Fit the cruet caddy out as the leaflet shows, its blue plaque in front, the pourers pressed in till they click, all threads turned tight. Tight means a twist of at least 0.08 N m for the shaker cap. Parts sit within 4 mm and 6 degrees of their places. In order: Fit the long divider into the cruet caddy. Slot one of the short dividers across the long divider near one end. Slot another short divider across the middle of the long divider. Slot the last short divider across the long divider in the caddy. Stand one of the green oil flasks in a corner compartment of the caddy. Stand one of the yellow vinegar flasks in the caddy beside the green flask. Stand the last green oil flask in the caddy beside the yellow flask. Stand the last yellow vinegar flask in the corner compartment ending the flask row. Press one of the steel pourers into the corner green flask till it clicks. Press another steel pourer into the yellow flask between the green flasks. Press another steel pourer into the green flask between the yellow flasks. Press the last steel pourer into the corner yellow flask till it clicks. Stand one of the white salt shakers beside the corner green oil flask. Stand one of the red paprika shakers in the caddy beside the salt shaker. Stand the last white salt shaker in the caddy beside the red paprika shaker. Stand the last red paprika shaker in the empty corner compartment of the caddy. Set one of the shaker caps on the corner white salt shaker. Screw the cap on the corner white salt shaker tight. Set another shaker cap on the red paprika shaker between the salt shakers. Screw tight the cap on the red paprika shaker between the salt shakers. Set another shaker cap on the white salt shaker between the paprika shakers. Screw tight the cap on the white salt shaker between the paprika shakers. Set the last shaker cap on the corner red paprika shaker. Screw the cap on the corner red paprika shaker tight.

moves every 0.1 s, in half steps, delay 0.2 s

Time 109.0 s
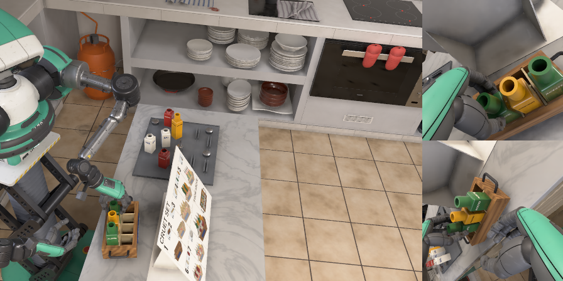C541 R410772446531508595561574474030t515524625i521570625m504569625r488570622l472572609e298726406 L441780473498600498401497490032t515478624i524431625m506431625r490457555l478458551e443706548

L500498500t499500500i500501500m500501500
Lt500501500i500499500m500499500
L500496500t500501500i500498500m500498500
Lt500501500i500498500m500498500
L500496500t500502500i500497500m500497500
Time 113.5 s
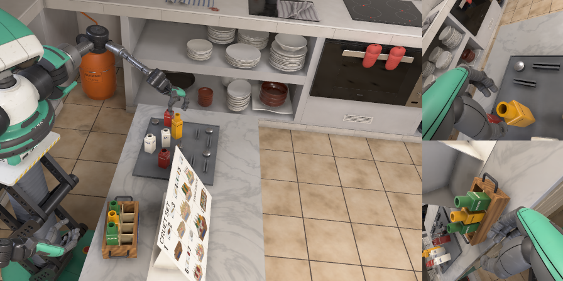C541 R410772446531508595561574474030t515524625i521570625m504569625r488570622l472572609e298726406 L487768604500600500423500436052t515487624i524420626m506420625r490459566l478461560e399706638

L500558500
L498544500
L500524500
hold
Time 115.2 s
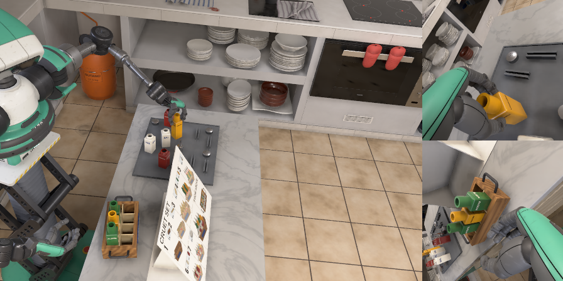C541 R410772446531508595561574474030t515524625i521570625m504569625r488570622l472572609e298726406 L487781604500600500424500435034t515479624i524430626m506430625r490459566l479461559e402706636

Lt502475493i498514497m499513496r500500497l501500497
hold
Lr500500497l500500498
Li499514496m500512496l500500498
L498478500500502500500t502474493r500499497
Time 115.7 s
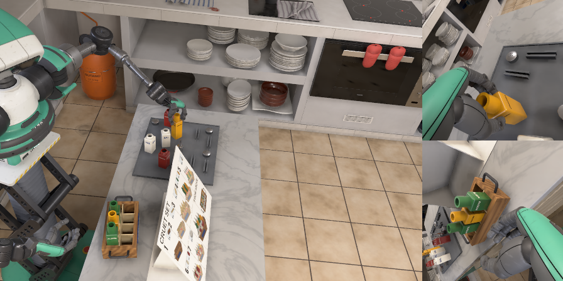C541 R410772446531508595561574474030t515524625i521570625m504569625r488570622l472572609e298726406 L487781604500600500424500435032t515478624i523430626m506430625r490460561l479461555e402706636

L499444498500506500500
L497410489500508500500r500499498l500499499
L490396475500510500500
L482398455500512500500
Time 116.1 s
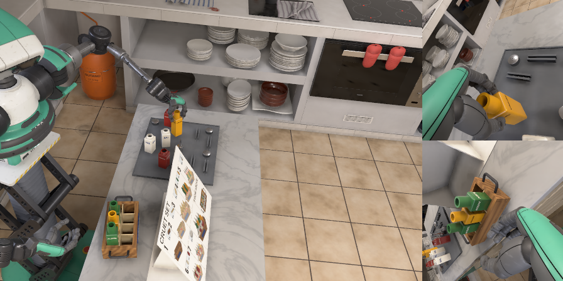C541 R410772446531508595561574474030t515524625i521570625m504569625r488570622l472572609e298726406 L487775604500600500422500437032t515478624i524431625m507430625r490459558l479461553e401706637

L475412434500514500500r499499499l500499499
L469434416500514502500
L464456403500514502500
L460476394500514502500r500499499l500499499
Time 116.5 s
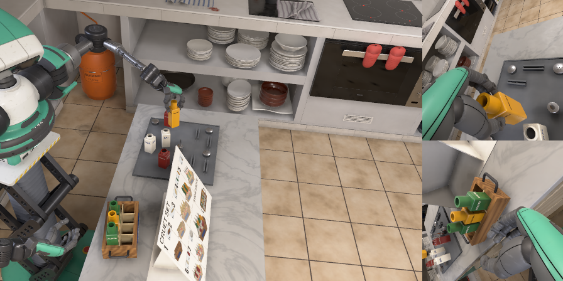C541 R410772446531508595561574474030t515524625i521570625m504569625r488570622l472572609e298726406 L483756594501600500417501444032t515478624i524431625m507430625r490458557l478460552e398705638

L456490391500514500500
L456496391500514500500
Re500500500 L458498391500514500500e565484462
L458500391500514502500e570478455
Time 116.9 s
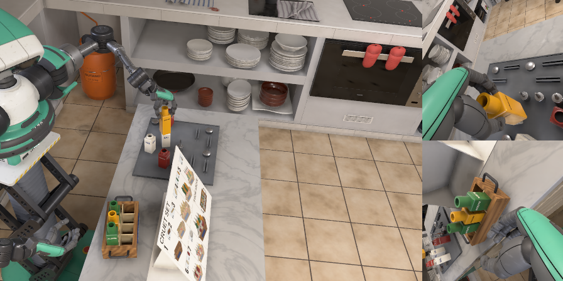C541 R410772446531508595561574474030t515524625i521570625m504569625r488570622l472572609e298726406 L475752573501600500412501452032t515478624i524431625m507430625r490457556l478458551e406703635

L458498391500514500500
L456500391500514502500
L456498391500514500500
L456498391500514502500e573484419
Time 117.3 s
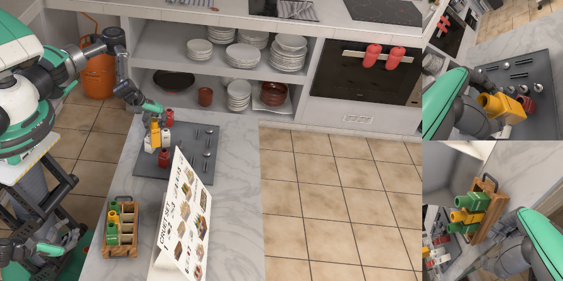C541 R410772446531508595561574474030t515524625i521570625m504569625r488570622l472572609e298726406 L466752551501600500408501460032t515478624i524431625m507430625r490457556l478458550e419700626

L458498391498514500500e567482411
L458498393498514500500e559482407
L458498393500516500500e553488400
L456498393500514502500e546494394
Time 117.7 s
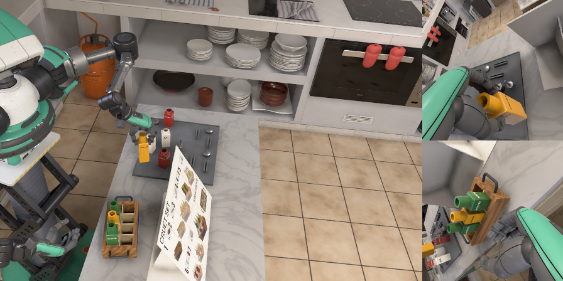C541 R410772446531508595561574474030t515524625i521570625m504569625r488570622l472572609e298726406 L458752530501600500405501469032t515478624i524431625m507430625r490457556l478458550e434697609

L456500391500514502500e538492392
L456502391498514500500e525476387
L458508391498514500500t504474492e515476384
L459520398498514500500e508490389
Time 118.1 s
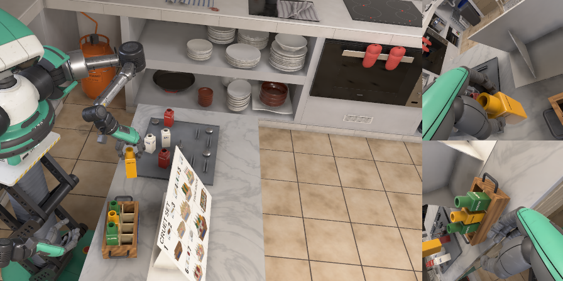C541 R410772446531508595561574474030t515524625i521570625m504569625r488570622l472572609e298726406 L449752508500600501402500479032t515478624i524431625m507430625r490457556l478458550e443695588

L461538404500514500500
L470550427500512500500
L485556459498508500500
L495546488
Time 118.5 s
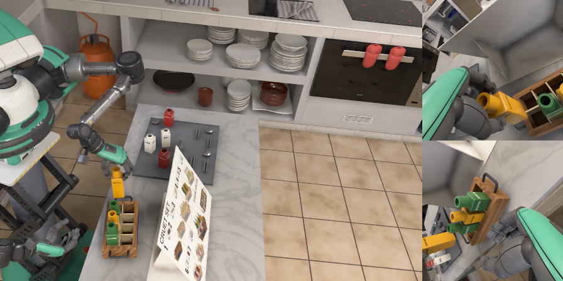C541 R410772445531508595561574474030t515524625i521570625m504569625r488570622l472572609e298726406 L440757488501600501401501488032t516478624i524431625m507430625r490457556l478458550e445693565

L500524502498502501500
hold
hold
hold
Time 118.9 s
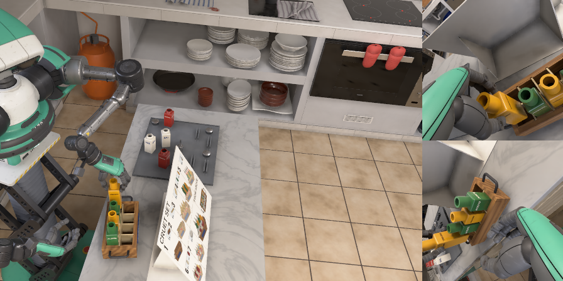C541 R410772446531508595561574474030t515524625i521570625m504569625r488570622l472572609e298726406 L439765485500600500400500491032t516478624i524431625m507430625r490457556l478458550e445698559

L500500500
L500504498
L500508498
L500508498t501474493
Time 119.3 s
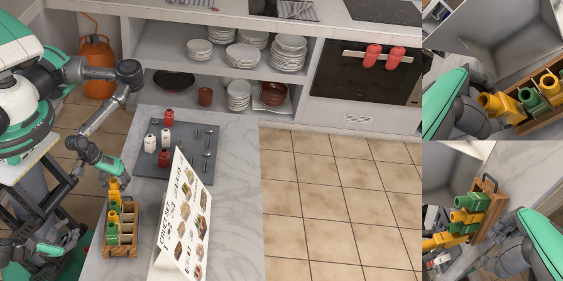C541 R410772445531508595561574474030t515524625i521570625m504569625r488570622l472572609e298726406 L439765485500600500400500491032t516478624i524431625m507430625r490457556l478458550e445698560

L500508498
L500508498500500502500
L499510498
L500510500
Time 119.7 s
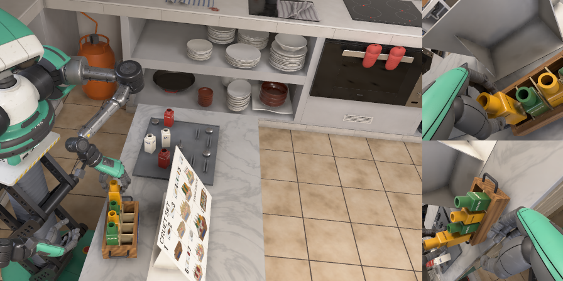C541 R410772446531508595561574474030t515524625i521570625m504569625r488570622l472572609e298726406 L439767484500600500400500491032t515478624i524431625m507430625r490457556l478458550e445699559

L500510500
L500510500
L498510500
L500510500e499498496
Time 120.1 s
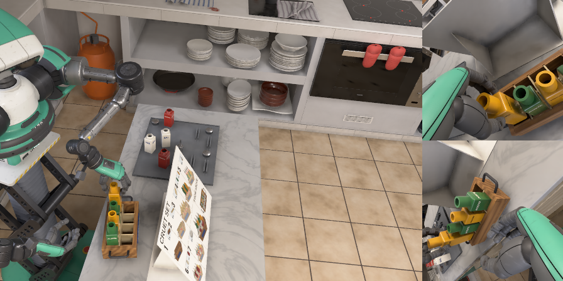C541 R410772446531508595561574474030t515524625i521570625m504569625r488570622l472572609e298726406 L439769484499600500400499491032t515478624i524431625m507430625r490457556l478458550e445700559

L500510500
L500510500
L498512501
L500512502
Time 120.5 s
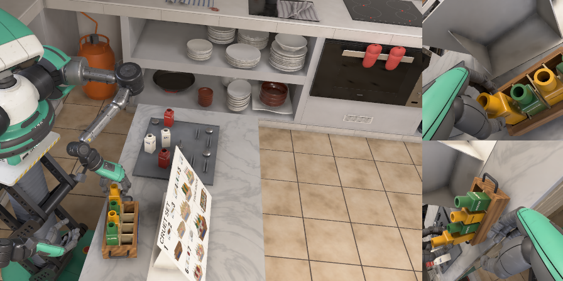C541 R410772446531508595561574474030t515524625i521569625m504569625r488570622l472572609e298726406 L439771484499600500400499491032t515478624i524431625m507430625r490457556l478458550e445701558

L500510500
L500510500
L500510500t503474492
L500510500
